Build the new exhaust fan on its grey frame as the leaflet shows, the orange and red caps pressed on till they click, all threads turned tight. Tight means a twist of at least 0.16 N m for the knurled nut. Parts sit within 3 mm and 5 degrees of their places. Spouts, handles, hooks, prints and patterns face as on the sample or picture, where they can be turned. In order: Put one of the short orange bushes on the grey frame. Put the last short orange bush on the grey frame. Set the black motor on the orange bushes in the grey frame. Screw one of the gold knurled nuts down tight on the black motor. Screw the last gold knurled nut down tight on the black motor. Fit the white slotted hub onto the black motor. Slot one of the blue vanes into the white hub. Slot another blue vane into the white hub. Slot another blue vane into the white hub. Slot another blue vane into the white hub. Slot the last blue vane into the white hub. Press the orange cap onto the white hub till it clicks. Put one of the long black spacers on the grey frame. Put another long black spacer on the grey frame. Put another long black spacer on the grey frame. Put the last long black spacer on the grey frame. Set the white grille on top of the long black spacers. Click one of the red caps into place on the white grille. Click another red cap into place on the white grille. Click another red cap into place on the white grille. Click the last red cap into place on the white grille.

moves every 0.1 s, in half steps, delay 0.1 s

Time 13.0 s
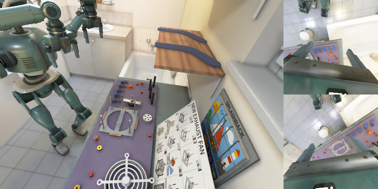C543 R417591395500600500550500586110e354551357 L431591468500600501551499586110e409555538

hold
B503498503
B511493511
B522487522
B532481533
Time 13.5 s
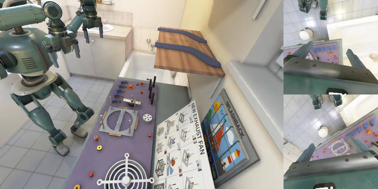C543 R419591395500600500548500588110e356551355 L432591468500600500549500587110e408555537

B540476542
B547472547
B551470551
B553469554
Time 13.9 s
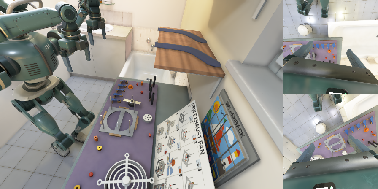C543 R437591388500600500536500593110e377551342 L440591462500600500537500593110e407555529

B552470554
B549472550
B544475545
B537478538
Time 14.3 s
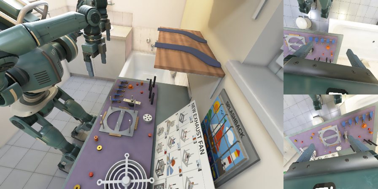C543 R459591384500600500521500598110e408551329 L450591457500600501522499598110e407555518

B528483529
B518489518
B507496508
hold
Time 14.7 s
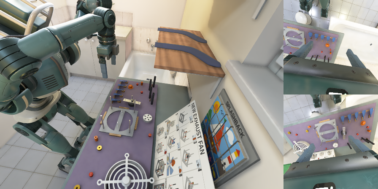C543 R471591383500600500513500599110e426551323 L456591455500600501514499599110e408555512

hold
hold
hold
hold
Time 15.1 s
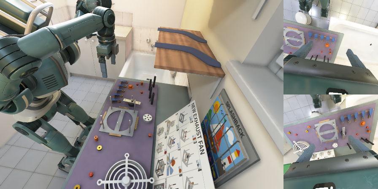C543 R470591383500600500513500599110e427551324 L455591456500600501514499599110e407555512

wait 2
L501500502
L502500506499498498500
L504498512497496500500
L505498519496492498500e487506510
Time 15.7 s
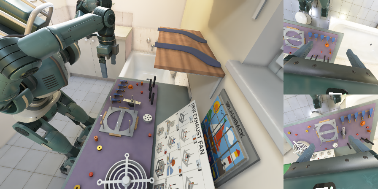C543 R470591383500600500513500599110e427551324 L455591456500600500514500599110e407556512

L507498525495490496500e480508513
L506498531493490498500e479514516
L508500537492488496500e478520520
L510502543489486496500e474524522
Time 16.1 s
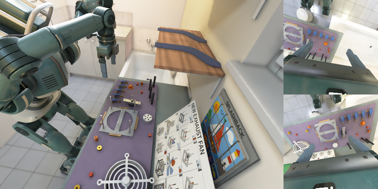C543 R470591383500600500513500599110e427551323 L457591462502600496507504600110e404558515

L510504548488484497500e473528524
L509506551488482497500e474534525
L511512553486482498500e475540527
L509516551483484498500e478544527
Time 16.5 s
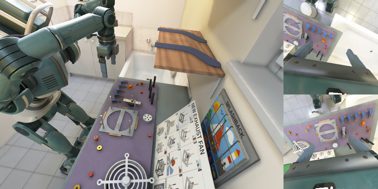C543 R470591383500600500513500599110e427551324 L459591473506599487494513599110e398565521

L511522553483486498500e480550526
L512530549482486499500e486554524
L515536542480488500500e492556522
L517540535481490502500e498558520
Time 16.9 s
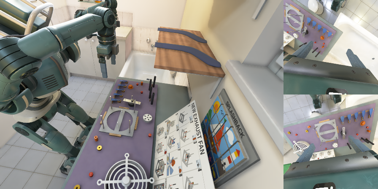C543 R470591383500600500513500599110e427551324 L461596484510596474483527595110e394576527

L519546528481492502500e505562516
L524550517482496504500e514560512
L528552506484500505500e522558508
L532554495485502504500e532558505
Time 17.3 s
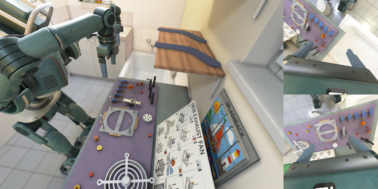C543 R470591383500600500513500599110e427551324 L465606491511591460477541588110e395590530

L533552484488506504500e540554499
L536550475489508506500e546550494
Re500500500 L539548465492510503500e553540489
L540542456497514502500e556530487
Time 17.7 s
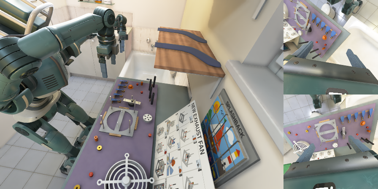C543 R470591383500600500513500599110e427551324 L473618488505587450478550584110e404602530

Re500498500 L541534448500516503500e564520481
L540532444502516503500e564510478
L537524446508516501500e560500476
L533518449512518499500e559490475
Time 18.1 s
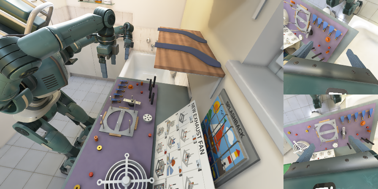C543 R470591383500600500513500599110e427551323 L482627478498586449486550585110e417607526

L533514451514518499500e555482473
Re500498500 L530510457516516498500e552476469
Re498498501 L528506461519514495500e545470470
L527500469521512494500e538466471
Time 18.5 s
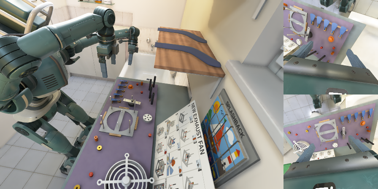C543 R470591383500600500513500599110e427550323 L489630467492591459498541591110e430603519

L526496475521510494500e535460470
L522494480521510494500e531460471
L522492486521508494500e526458472
L519490492521506494500e520460474
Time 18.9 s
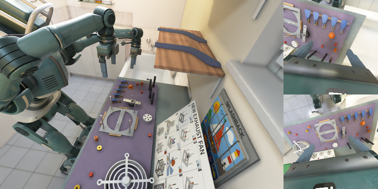C543 R470591383500600500513500599110e426551324 L495630461492596474508526596110e438595513

L519486498519504492500e514460476
L516486501519504492500e510466480
L514486502518504494500e508468481
L512488503514502495500e506474485
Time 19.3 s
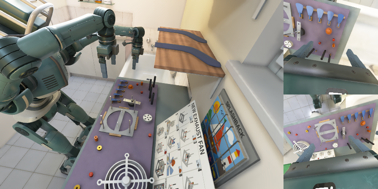C543 R470591383500600500513500599110e426551324 L499627461496599490513511599110e442586507

L511490504511500494500e503476488
L508492504508500497500
L504492502506500498500
hold
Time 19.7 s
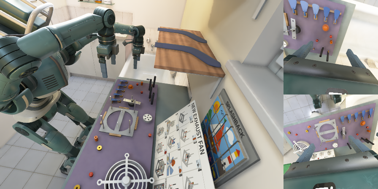C543 R470591383500600500513500599110e426551324 L502625461500600499514502599110e443581505

L500500500
hold
hold
R496500482 L507516499500502500460
R493498462 L512534499500502500460
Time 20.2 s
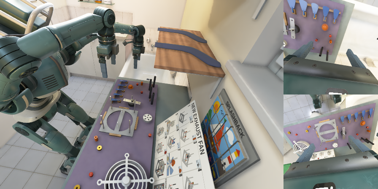C543 R470591383500600500513500599110e426551324 L502624461500600500514500599110e443581504

R491498433 L515548496500500500460
R486498414 L518556496500500500460
R483496404 L519558495500500500460
R484496401e463512427 L519558495500500500460e513514490
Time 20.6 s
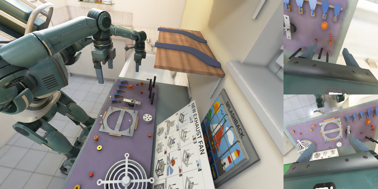C543 R468591370501600500513500599110e422552312 L505634461500600500514500599077e445585503

R485496400e459514431 L520560497500500500465
R485496403e461518437 L519560498
R484496401e459522438 L519562498
R484496401e459524444 L520558497
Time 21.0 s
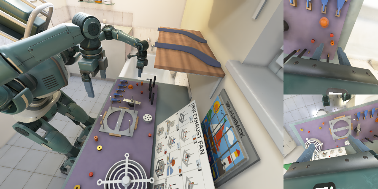C543 R465590348501600500513500599110e414556296 L509647461500600501514499599041e448589501

R485498403e459524451 L516548498497500500500
R487498401e460526455 L512538499
R485496403e461524459 L506520498
R484496401e454514467
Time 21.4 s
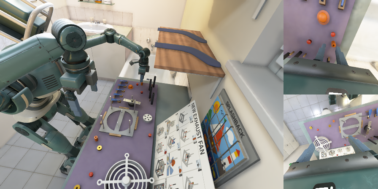C543 R461589326501600500513500599110e404561284 L513658460500600500514500599033e451593499

R483496404e458512472
R486498410e468518475
R491510436
R496520465
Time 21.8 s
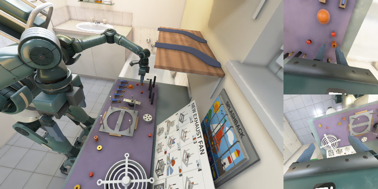C543 R458588304501600500513500599110e395565277 L513659460500600500514500599033e451593498

R499514488
R499504498
hold
R500500500501500502500
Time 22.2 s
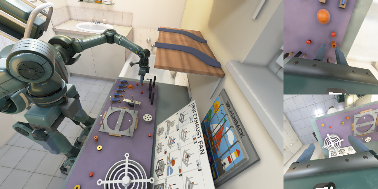C543 R457591300500600500513500599110e393568275 L513659460500600500514500599033e451593498

hold
hold
L501508507
L501516514500498500500
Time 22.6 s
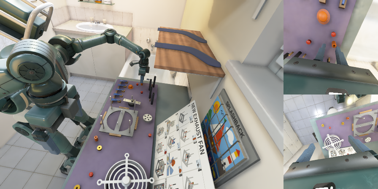C543 R457591300500600500513500599110e394568275 L513659460500600500514500599033e451593498

L502524516
L501530512500498500500
L501528504
L500522503500498500467
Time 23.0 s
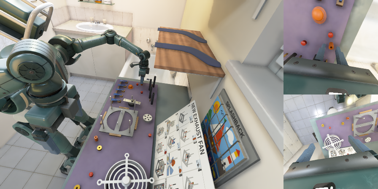C543 R457591300500600500513500599110e394568275 L513665463500600500513500599033e451596499

L500514500
L500508500
hold
hold
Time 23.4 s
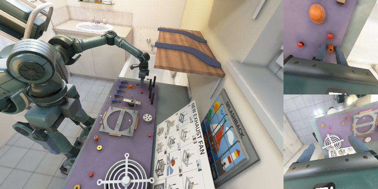C543 R457591300500600500513500599110e394568275 L513668463500600500512500599033e451597499

hold
hold
hold
hold
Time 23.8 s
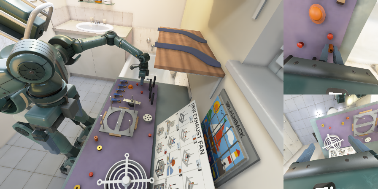C543 R457591300500600500513500599110e394568275 L513668463500600500512500599015e451597499

L499482498
L498464494
L486454475
L470452452
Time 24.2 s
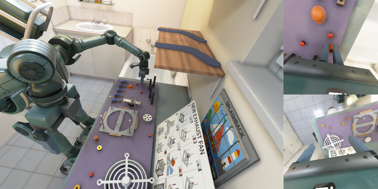C543 R457591300500600500513500599110e394568275 L513664463500600500512500599015e450596500

L458462434
L451476421
L449484418e510480480
L449484415e513478472
